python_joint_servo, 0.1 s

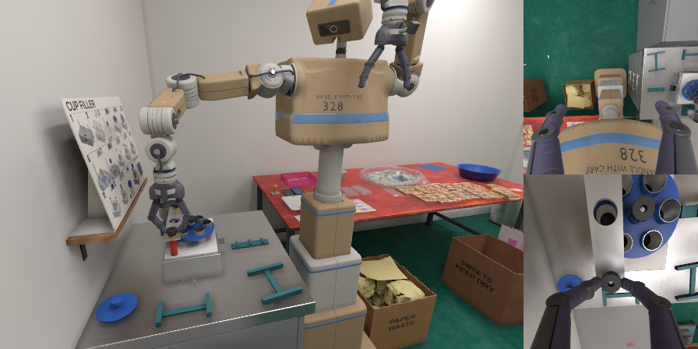R joints 26 85 -47 76 -68 0 -4, 236 -633 1038, 0 0 -100, 12 99 0, 24, tips 0 -20 145, 0 20 146. L joints 160 -13 -118 82 -45 73 -71, 283 -16 1440, 0 0 -100, 0 -100 0, 126, tips 0 75 146, 0 -74 147. Torso joints 740. Base. Camera 941 -549 1409, -92 24 -30, 25 97 0
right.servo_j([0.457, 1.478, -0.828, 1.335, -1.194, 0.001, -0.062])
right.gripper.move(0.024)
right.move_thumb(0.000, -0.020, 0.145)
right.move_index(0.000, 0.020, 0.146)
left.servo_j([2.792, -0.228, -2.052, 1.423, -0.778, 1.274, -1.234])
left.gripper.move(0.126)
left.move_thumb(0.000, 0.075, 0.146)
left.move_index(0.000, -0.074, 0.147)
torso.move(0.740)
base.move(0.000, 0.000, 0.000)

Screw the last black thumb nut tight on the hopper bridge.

right.servo_j([0.565, 1.492, -0.964, 1.353, -1.165, 0.012, 0.437])
right.gripper.move(0.009)
right.move_thumb(0.000, -0.007, 0.141)
right.move_index(0.000, 0.002, 0.139)
